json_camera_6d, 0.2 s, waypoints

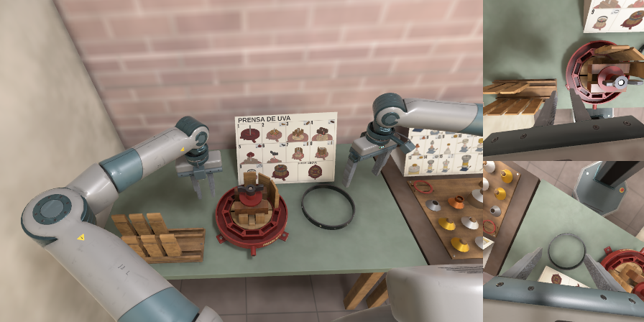R 389 51 873, 5 70 71, -93 30 -23, 108. L -116 106 881, 5 70 72, 99 -14 6, 32. Base. Camera 925, -5 -70 -71
{"right": {"position": [0.389, 0.051, 0.873], "rotation": [0.376, 0.650, -0.661, -0.925, 0.298, -0.234], "gripper": 0.108}, "left": {"position": [-0.116, 0.106, 0.881], "rotation": [-0.142, -0.705, 0.694, 0.989, -0.137, 0.064], "gripper": 0.032}, "base": [0.000, 0.000, 0.000]}

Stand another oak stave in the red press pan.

{"right": {"position": [0.389, 0.051, 0.872], "rotation": [0.376, 0.650, -0.660, -0.925, 0.299, -0.233], "gripper": 0.108}, "left": {"position": [-0.154, 0.137, 0.867], "rotation": [-0.617, -0.538, 0.574, 0.785, -0.472, 0.402], "gripper": 0.032}, "base": [0.000, 0.000, 0.000]}
